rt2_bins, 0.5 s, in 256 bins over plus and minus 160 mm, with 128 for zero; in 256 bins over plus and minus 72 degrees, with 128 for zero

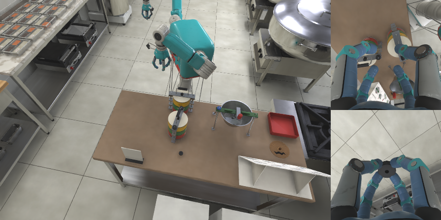R 244 -517 283, 0 0 -100, 95 -33 0, 21, tips 0 -16 123, 19 0 122, 0 18 123, -16 0 123. L 327 365 448, 0 0 -100, 1 -100 0, 42, tips 0 28 123, 28 0 123, 0 -28 123, -28 0 123. Base. Camera 534 1209 1201, -15 -56 -81, -97 26 0

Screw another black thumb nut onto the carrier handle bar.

0 128 128 128 128 128 128 242 128 128 128 128 128 128 128 128 128 128 128 128 127 142 121 128 128 129 170 128 128 128 128 128 128 128 128 128 128 128 128 130 128 129
